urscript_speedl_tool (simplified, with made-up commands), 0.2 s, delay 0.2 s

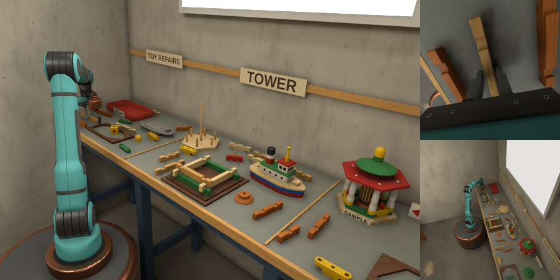R -684 611 1717, 0 100 0, 67 0 75, 25. Base. Camera 636, 1 40 92, 100 -4 0

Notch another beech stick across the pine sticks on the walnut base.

speedl(in_tool([-0.005, 0.000, -0.029, 0.00, 0.00, 0.00]), a=5)
rq_move(255)
set_base([0.000, 0.000, 0.00])
